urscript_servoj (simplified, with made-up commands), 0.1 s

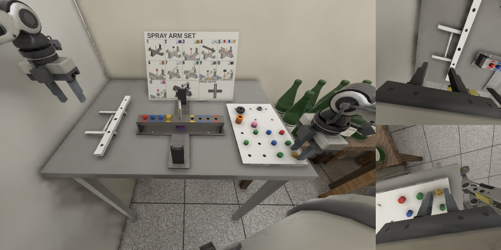R joints 100 114 -111 126 -100 83 -56, 230 -454 24, 0 1 -100, -94 35 1, 28. L joints 100 20 -101 47 103 -91 6, 599 195 148, 0 0 -100, -35 -94 0, 52. Torso joints 459. Base. Head -20 46. Camera 116 -27 419, 65 -24 -72, -34 -94 0
right: servoj([1.7473, 1.9899, -1.9451, 2.1970, -1.7472, 1.4432, -0.9818])
right: rq_move(190)
left: servoj([1.7532, 0.3436, -1.7707, 0.8150, 1.7917, -1.5934, 0.0991])
left: rq_move(135)
set_torso([0.459])
set_base([0.000, 0.000, 0.0000])
set_head([-0.3492, 0.8102])

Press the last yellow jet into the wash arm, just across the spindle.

right: servoj([1.7332, 1.9812, -1.9704, 2.1910, -1.7671, 1.4075, -0.9741])
set_base([0.000, 0.000, -0.0001])
